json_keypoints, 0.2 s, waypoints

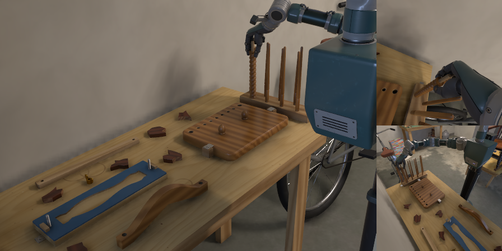R 623 -399 1026, 7 -1 -100, 96 -26 7, 19, tips 15 37 125, 23 72 128, 3 69 127, -10 40 66, -21 39 60. Base. Camera -337 947 1558, 63 -63 -46, -72 -69 -5
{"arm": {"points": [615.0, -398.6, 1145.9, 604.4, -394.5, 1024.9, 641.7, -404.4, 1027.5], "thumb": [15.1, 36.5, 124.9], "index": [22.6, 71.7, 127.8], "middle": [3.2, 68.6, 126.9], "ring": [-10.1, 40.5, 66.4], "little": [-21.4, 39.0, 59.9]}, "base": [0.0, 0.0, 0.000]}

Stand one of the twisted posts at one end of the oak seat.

{"arm": {"points": [614.6, -397.5, 1146.0, 611.1, -395.4, 1025.5, 633.9, -401.5, 1027.0], "thumb": [14.2, 50.5, 120.1], "index": [21.9, 66.2, 127.0], "middle": [3.7, 61.9, 125.0], "ring": [-10.1, 40.8, 66.3], "little": [-21.1, 38.7, 60.2]}, "base": [-0.1, 0.0, 0.001]}
